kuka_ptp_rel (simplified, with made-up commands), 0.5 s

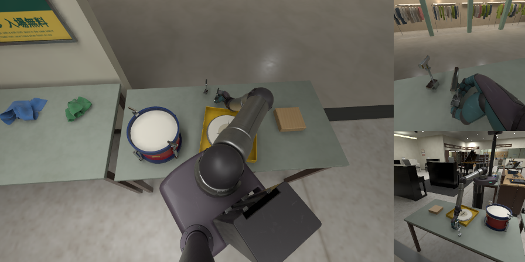R joints 65 106 26 51 -67 -19 63, 549 -408 22, 52 33 -79, 52 -85 -1, 31, tips 15 24 124, 23 69 125, 6 69 125, -10 42 56, -22 41 51. Torso joints 875. Base. Head -33 63. Camera -5 117 1020, 37 -24 -90, -54 -84 0

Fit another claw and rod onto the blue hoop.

PTP_REL {A1 0.83, A2 -6.54, A3 -0.86, A4 7.70, A5 6.84, A6 -0.15, A7 -4.96}
GRIP(15.9)
